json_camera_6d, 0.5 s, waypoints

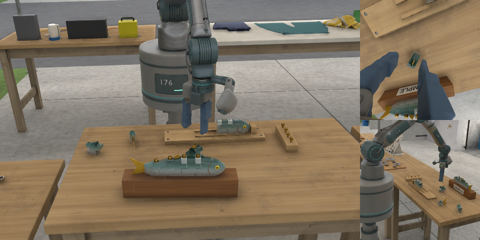R 71 28 1118, 2 90 44, 83 23 -51, 49. Base. Camera 631, -2 -90 -44
{"arm": {"position": [0.071, 0.028, 1.118], "rotation": [0.559, -0.380, 0.737, 0.828, 0.230, -0.510], "gripper": 0.049}, "base": [0.000, 0.000, 0.000]}

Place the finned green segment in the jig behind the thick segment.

{"arm": {"position": [0.064, 0.057, 1.115], "rotation": [0.711, -0.320, 0.626, 0.703, 0.297, -0.646], "gripper": 0.049}, "base": [0.000, 0.000, 0.000]}
